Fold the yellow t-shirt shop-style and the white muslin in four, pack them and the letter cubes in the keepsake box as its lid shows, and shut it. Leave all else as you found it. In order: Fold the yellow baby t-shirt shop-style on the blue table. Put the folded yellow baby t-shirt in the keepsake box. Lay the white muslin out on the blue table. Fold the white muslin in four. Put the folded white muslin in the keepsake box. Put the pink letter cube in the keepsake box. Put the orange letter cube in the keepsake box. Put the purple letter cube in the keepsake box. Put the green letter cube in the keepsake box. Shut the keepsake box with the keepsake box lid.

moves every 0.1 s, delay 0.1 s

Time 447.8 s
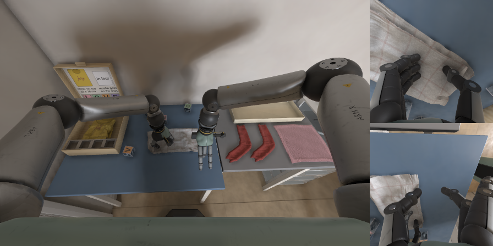C552 R523657329494599489513489401040t500470646i523599632m500528647r477603629e588548317 L473675347502600501416503446046t500533645i523469647m500469647r477470647e415571311 E500552

Lt500501501i500498500m500498500r500498500
L500501499t500502501r500497500
L499501498r500498500
L498500497t500505500i500497500m500496500r500496500
L497500497t500503500i500499500m500499500r500499500
L497501497t500507500i500496500m500496500r500496500
L497500497t500505500i500499500m500499500r500499500
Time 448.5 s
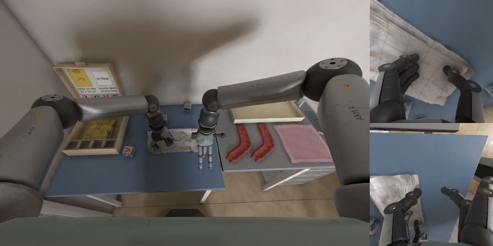C553 R523657329494599489513489401040t500470646i523599632m500528647r477603629e588548317 L472675347502600502416503446051t500535645i523466647m500466647r477466647e414571311 E500552

L497500497t500509500i500496500m500496500r500496500
L497501497t500506501i500499500m500499500r500499500
Lt500508500i500496500m500496500r500496500
L497500497i500498500m500498500r500498500
L497501497t500509500i500495500m500495500r500495500
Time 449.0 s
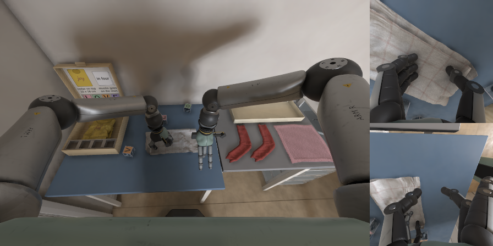C552 R523657329494599489513489401040t500470646i523599632m500528647r477603629e588548317 L471675346502600502416503446061t500541645i523463647m500463647r477463647e413571310 E500552

L498501497t500506500i500497500m500498500r500498500
L498500497499500500500t500508500i500495500m500495500r500495500
L497500497t500505500i500497500m500497500r500497500
Lt500508500i500494500m500494500r500493500
L498500498t500501500i500497500m500497500
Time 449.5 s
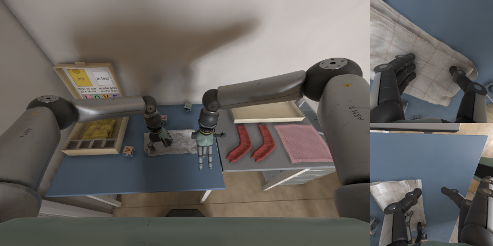C553 R523657329494599489513489401040t500470646i523599632m500528647r477603629e588548317 L470675345502600501416502446074t500549645i523458647m500458647r477458647e412571310 E500552

L498500497t500504500i500494500m500494500r500491500
L498501497t500501500i500498500m500497500r500493500
L498500497t500505500i500495500m500495500r500491499
L498500497t500503500i500498500m500498500r500494499
L498501498t500506500i500495500m500495500r500494500
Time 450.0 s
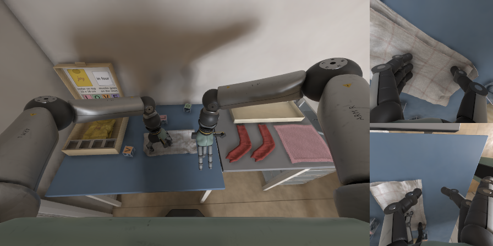C553 R523657329494599489513489401040t500470646i523599632m500528647r477603629e588548317 L469676344502600501416502446082t500552645i523452647m500452647r477448646e411571309 E500552

L497501498t500504500i500498500m500498500r500501500
L497500497t500507500i500495500m500494500r500500501
L497501497t500505500i500499500m500496500r500503500
L498501498t500508499i500496499m500492499r500498500
L498500497t500505500i500499500m500495500r500500499
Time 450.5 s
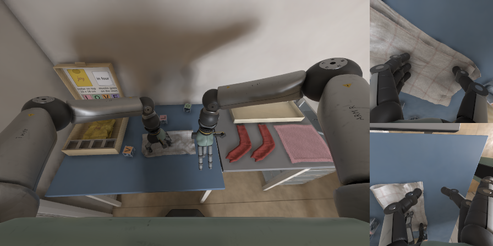C552 R523657329494599489513489401040t500470646i523599632m500528647r477603629e588548317 L468676344502600501416502446090t500556645i523448647m500448647r477447647e410571309 E500552

L498500497t500508499i500495500m500494500r500496500
L498500497t500504499i500499500m500501500r500498500
L498500498t500506499i500496500m500499500r500496500
L498500498t500503499i500499500m500501500r500498500
L497500497t500506499i500495500m500497500r500494500
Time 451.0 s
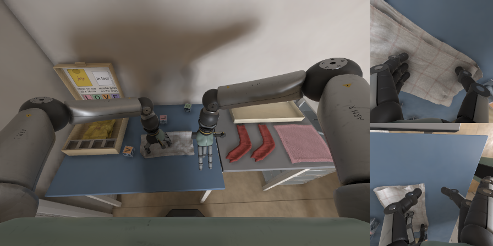C553 R523657329494599489513489401040t500470646i523599632m500528647r477603629e588548317 L466676343502600501416502446101t500562644i523444647m500443647r477444646e408571308 E500552

Lt500503500i500499500m500499500r500497500
L498501498t500506500i500496500m500496500r500494500
L498501498t500503500i500499500m500499500r500497500
L497500497t500506500i500495500m500496500r500493500
Lt500508499i500493500m500493500r500491499
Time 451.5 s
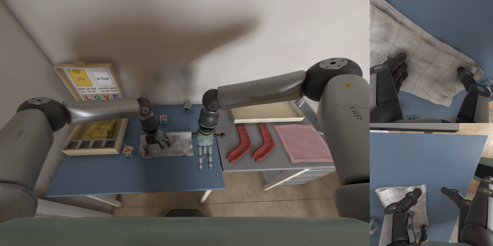C552 R523657329494599489513489401040t500470646i523599632m500528647r477603629e588548317 L465676342502600501416502446107t500565644i523441647m500441647r477439647e407571308 E500552

L499501498t500510499i500490500m500488500r500487499
Lt500507500i500492500m500491500r500493500
Lt500503501r500499501
L500500499t500499502r500503501
Lt500497502
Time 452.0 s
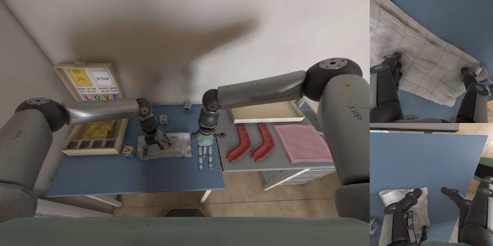C552 R523657329494599489513489401040t500470646i523599632m500528647r477603629e588548317 L465676342502600500416502446126t500574644i523430647m500429647r477429647e407571308 E500552

Lm500501500
Lt500497501
L500498499502500498500
L500493499503500496500t500494502i500502501m500502501r500502501
L499493498503500496500t500492502i500503501m500503501r500503501
L497496497t500501500i500499500m500499500r500499500
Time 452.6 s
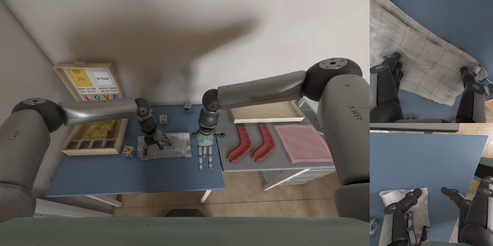C553 R523657329494599488513489401040t500470646i523599632m500528647r477603629e588548317 L465674342505600503416505446122t500571646i523431647m500431647r477431647e403570306 E500552

L496499495t500502499i500499499m500499499r500499499
L496499493
L495499492
L493499493
L493500493
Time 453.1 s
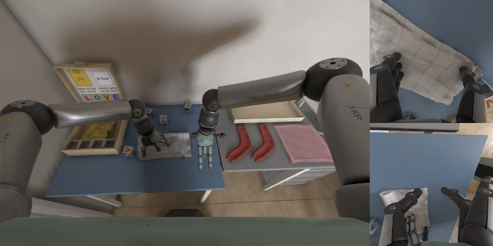C553 R523657329494599489513489401040t500470646i523599632m500528647r477603629e588548317 L462674339506600504416507446123t500571645i523431647m500430647r477430647e399570303 E500552

L494500493
L496499494
hold
hold
hold
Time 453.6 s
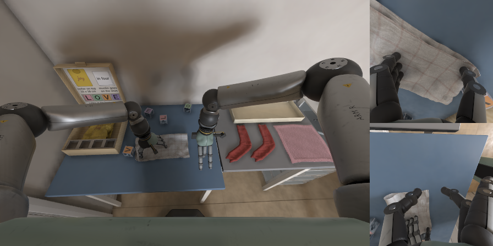C553 R523657329494599489513489401040t500470646i523599632m500528647r477603629e588548317 L460674337506600504416507446123t500571645i523431647m500430646r477430646e397570302 E500552

hold
R496500503501500500500t500499500m500502500
R492500507502500500500m500501500
R490501508502500500500t500496500m500504500
R490501508502500500500t500499500m500501500
R490501508t500496500m500504500
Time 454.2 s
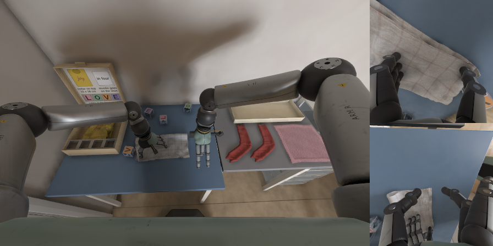C553 R520658332494599491513491401044t500468646i523599632m500530647r477603629e584549318 L460674337506600504416507446123t500571645i523431647m500430646r477430646e397570302 E500552

R490502507502501501500t500499500m500501500
R490503507503501501500t500496500m500504500
R490502507t500499500m500501500
R491502507502500500500t500496500m500504500
R491503506502500500500t500499500m500501500
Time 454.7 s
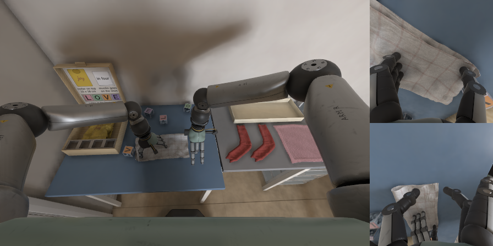C553 R514659336493600494512495401049t500466645i523599632m500533647r477603629e579551319 L460674337506600504416507446123t500571645i523431647m500430646r477430646e397570302 E500552

R490503506502500500500t500496500m500504500
R490503505502500500500t500499500m500501500
R490504506t500495500m500504500
R489504506t500499500m500501500
R488504506t500495500m500504500
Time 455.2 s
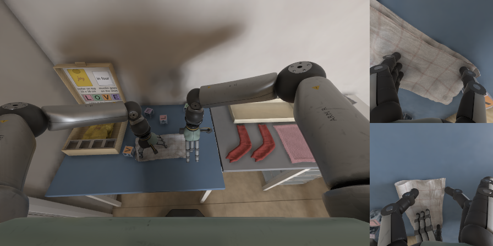C553 R508662340493600497512497401056t500462645i523599632m500537647r477603629e572553320 L460674337506600504416507446123t500571645i523431647m500430646r477430646e397570302 E500552

R487504506t500499500m500501500
R488505505t500495500i500504496m500504500
R489506504t500499500m500501500
R492507504t500495500m500504500
R494507502t500498500m500501500
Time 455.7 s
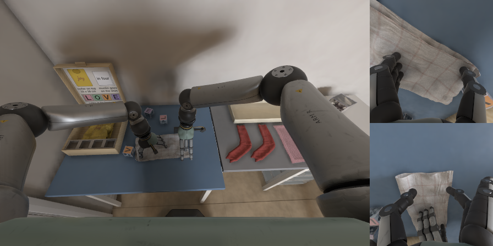C553 R501665344493600497512497401063t500459645i523599632m500539647r477603629e564556320 L460674337506600504416507446123t500571645i523430647m500430646r477430646e398570302 E500552

R497508500t500495500m500505500
R500510499t500498500m500502500
R501512499t500495500m500505500
R501512499t500493500m500507500
R501507499t500490500m500510500
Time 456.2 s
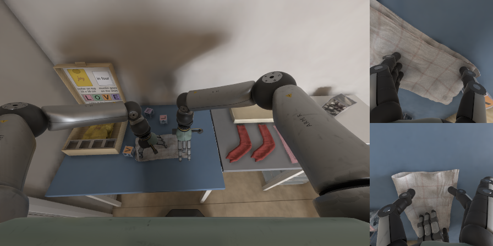C553 R500672344493600497511497401074t500453646i523599632m500545647r477603629e562560320 L460674337506600504416507446123t500571645i523431647m500430646r477430646e398570302 E500552

R501502499
Rt500495499
hold
hold
hold
R501503499
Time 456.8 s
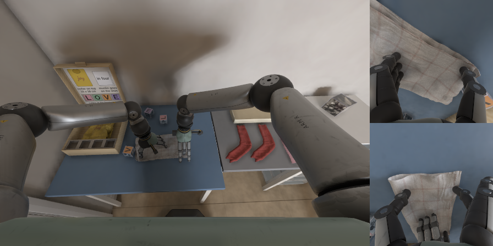C553 R500672344493600497512498401089t500446645i523599632m500553647r477603629e562561320 L460674337506600504416507446123t500571645i523430647m500430646r477430646e398570302 E500552

R500507499
R500509499
R501508499
R501506498
hold
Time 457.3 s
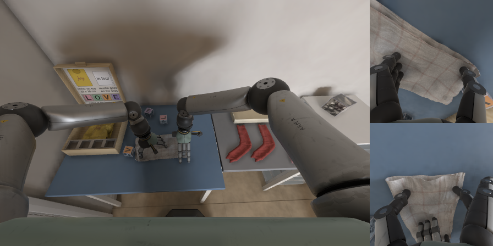C552 R500676345493600498511499401090t500445644i523599632m500553647r477603629e561563320 L460674337506600504416507446123t500571645i523431647m500430646r477430646e398570302 E500552

R502503498
R502502499t500500501
hold
R501501498
hold
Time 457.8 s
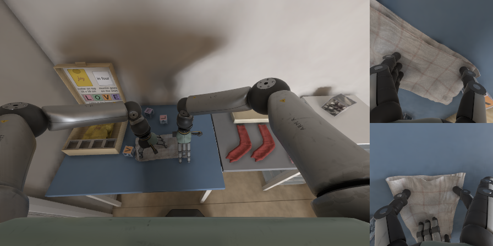C552 R500676345493600498511499401090t500445645i523599632m500553647r477603629e561563320 L460674337506600504416507446123t500571645i523430647m500430646r477430646e398570302 E500552

hold
R504502498 L501499498
R506502499 L501499497
R508502499 L501499496
R509502499 L502499496
R509502499 L502499496
